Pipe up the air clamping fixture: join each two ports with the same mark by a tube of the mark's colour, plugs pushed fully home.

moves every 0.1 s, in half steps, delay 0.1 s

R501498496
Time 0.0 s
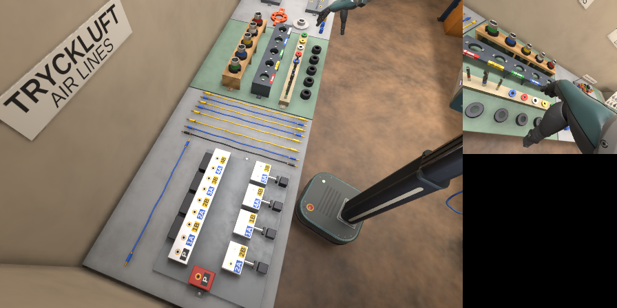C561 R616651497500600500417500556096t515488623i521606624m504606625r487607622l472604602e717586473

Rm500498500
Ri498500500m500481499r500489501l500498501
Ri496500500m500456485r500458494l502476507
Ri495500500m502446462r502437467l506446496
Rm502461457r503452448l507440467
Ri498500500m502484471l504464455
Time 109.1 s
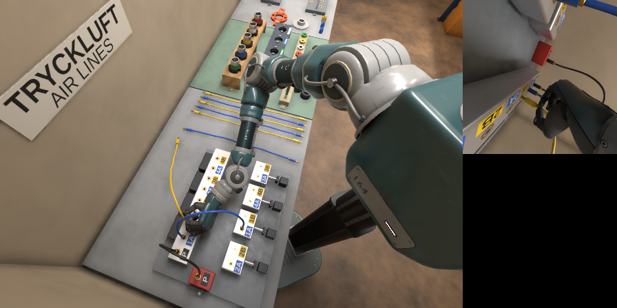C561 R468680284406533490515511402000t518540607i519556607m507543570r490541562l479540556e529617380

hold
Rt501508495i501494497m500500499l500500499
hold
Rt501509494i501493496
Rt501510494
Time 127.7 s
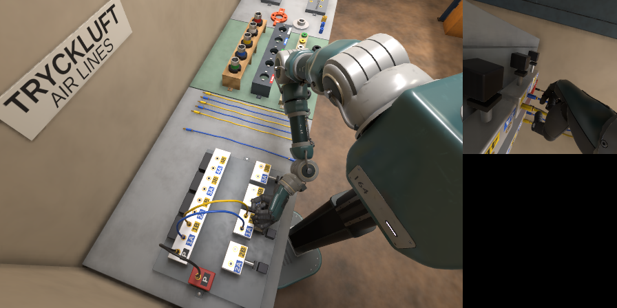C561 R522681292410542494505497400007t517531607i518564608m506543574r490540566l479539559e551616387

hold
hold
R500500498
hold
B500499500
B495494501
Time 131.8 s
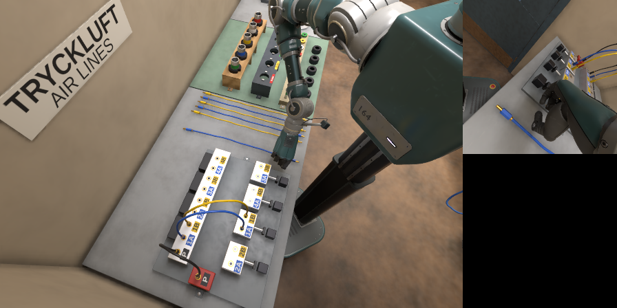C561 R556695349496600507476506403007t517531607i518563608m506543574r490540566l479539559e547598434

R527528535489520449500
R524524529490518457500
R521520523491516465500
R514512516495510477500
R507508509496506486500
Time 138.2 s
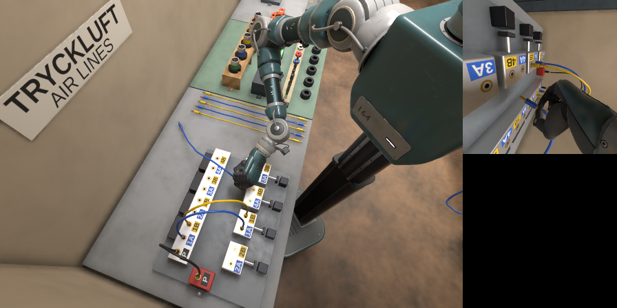C561 R504677318418557494507500400000t518538607i519553607m507545562r490543556l478541551e534614419

R410496432492490531500t504526480i505478482
R412496432495492519500t505528477i506475479
R419498439497496510500t505530474i507474476
R432500447
R450502459500500500500i507473476
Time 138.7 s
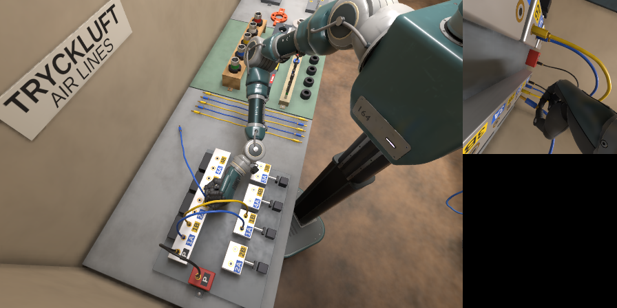C561 R481675301407533485515498401000t518539607i519553607m507545562r490543556l478541551e529623406

R467504468t506530474
R481506480t506529475i507474477
R490502489t505526479i506476481m500500499r499501499l500501499
R497502496t504522483i505479484m500501498r499501498l500501498
Rt503519487i504482488
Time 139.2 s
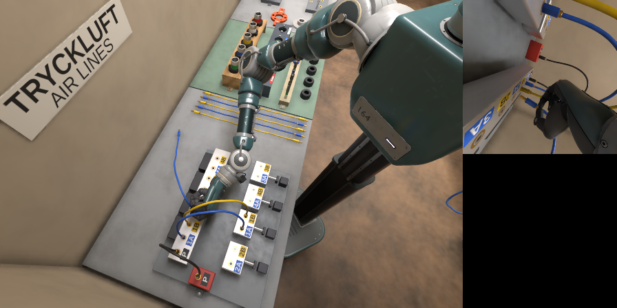C561 R471677294407533485515498401000t518539607i519553608m507545562r490543555l478542551e526626399

Rt502517489i503485490
Rm500499501r500500501l501500501
Rm500499502
hold
R504498499
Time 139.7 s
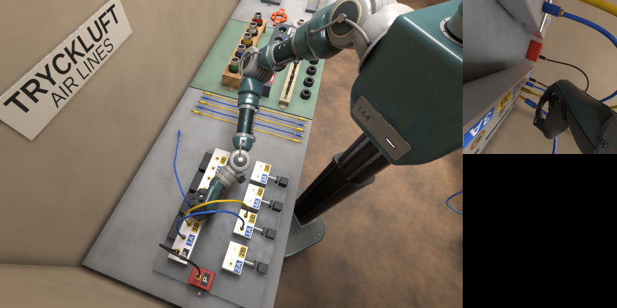C561 R471677294407533485515498401000t518539608i519553608m507545562r490544555l478542550e525626399

hold
R504498499
R504498499
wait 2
R498504502
R497510505e494496501
R497512505e496498499
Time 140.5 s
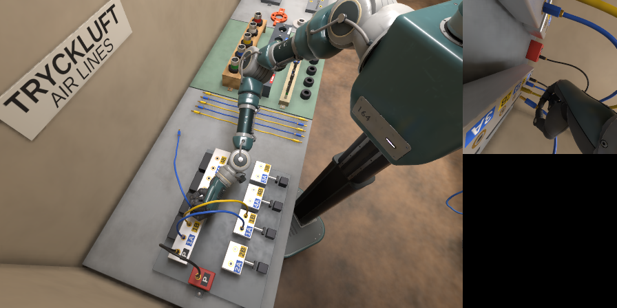C561 R471677294407533485515498401000t518539608i519553608m507545562r490544555l478542550e526626399

R498510502
R500510500502500500500
R504508497504500501500
R507504495508500503500
R511502492514500502500
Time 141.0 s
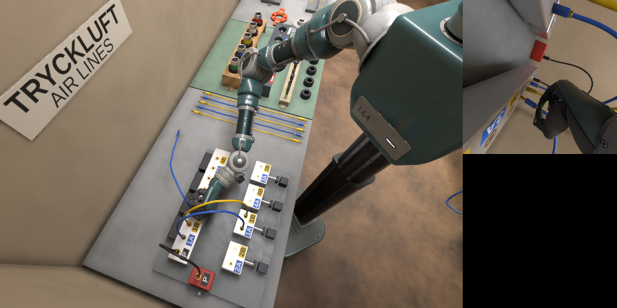C561 R471680295407533485515499401000t518539608i519553608m507545562r490544555l478542550e525626398

R511502492514500502500
R511502494512500500500
R508502497508500501500
Rt503520486i504482487l500499501
Rt502519487i503483488
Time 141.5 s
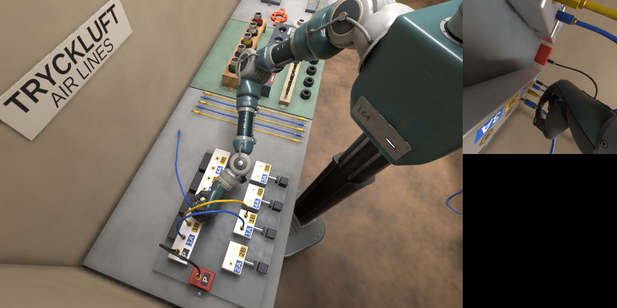C561 R472680294406533489515509402000t518538608i519553608m507545562r490544555l478542550e523626397

Rt503522485i504481486
R504500499t504525481i505478483
Rt505527478i506476480
Rt505529475i506474477
Rt506531472i507473474
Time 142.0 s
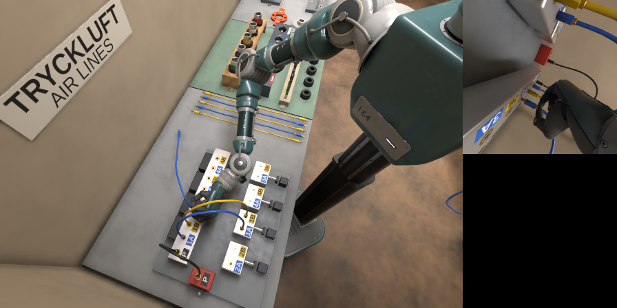C561 R472680294406533489515510402000t518539607i519553608m507545562r490543555l478542551e523626396

hold
hold
Ri507472474
hold
hold
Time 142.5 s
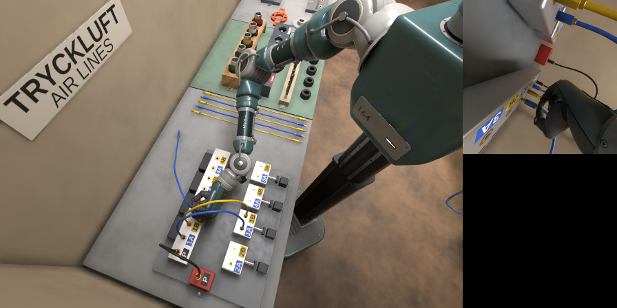C561 R472680294406533489515510402000t517540607i519554608m507545562r490543555l478542551e523626396

hold
hold
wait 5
R504506499
R504514499
R504524501
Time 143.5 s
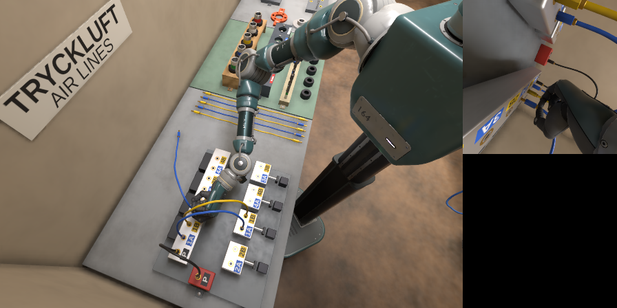C561 R472680294406533489515510402000t517540607i519554608m507545562r490543555l478542551e523626396

R506532503
R506532503
R509534505
R506528503
hold
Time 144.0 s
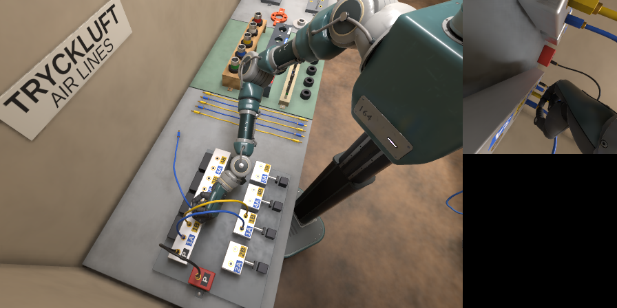C561 R472684294406532489515509402000t517540607i519554608m507545562r490543555l478542551e525628395

hold
R508522503t506527476i507474477m500499501r500499501
R506518501t503516488i504485489m500499505r500500503l501500501
R506514501t501498497i500502498m500498508r500498505l501499504
R506508501t500492500i499509500m500499506r500498506l501498505
